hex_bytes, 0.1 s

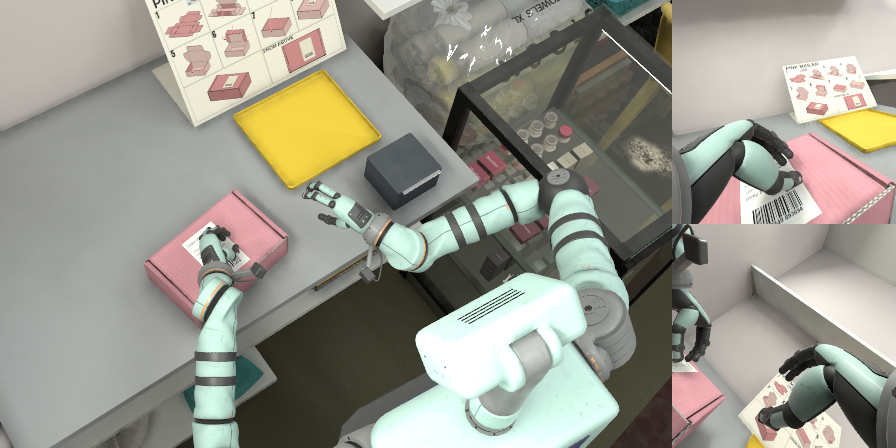R 53 1320 770, -68 57 45, -48 -82 31, 49, tips 12 9 104, 18 70 105, 3 70 105. L -109 1388 723, 35 75 57, 67 23 -71, 18, tips 12 -24 105, 18 -54 105, 3 -55 105. Base. Camera 2340, 6 87 48, 100 -7 0

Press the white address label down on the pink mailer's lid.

8008008008008008006468008008008008008008008008007C5751837800800800C68800800800800800800800800800800800800
